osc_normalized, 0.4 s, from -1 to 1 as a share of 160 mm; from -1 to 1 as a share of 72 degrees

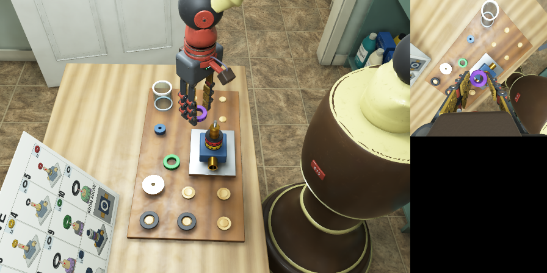R 526 -154 195, 0 0 -100, -94 -33 0, 43. Camera 777 374 864, -28 -53 -80, -91 42 4

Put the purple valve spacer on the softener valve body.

[-0.212, 0.172, -0.013, -0.001, -0.003, 0.069, 0.48]
